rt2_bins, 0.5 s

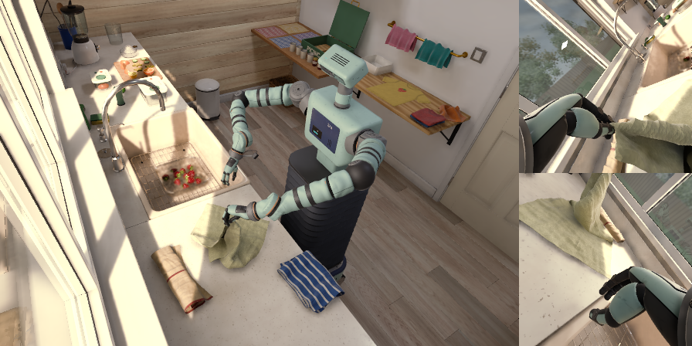R 468 -124 977, -1 0 -100, 92 38 -1, 27, tips 13 20 105, 18 59 106, 4 59 106. L 630 190 1111, 30 -21 -93, -71 61 -36, 0, tips 12 -39 104, 19 -44 106, 4 -35 104. Base. Camera 968 901 2063, -40 -63 -67, -87 49 6

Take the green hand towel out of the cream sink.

0 156 134 126 128 126 150 170 128 128 128 128 128 128 128 128 128 120 152 85 130 137 144 254 128 128 128 128 128 128 128 128 128 128 128 128
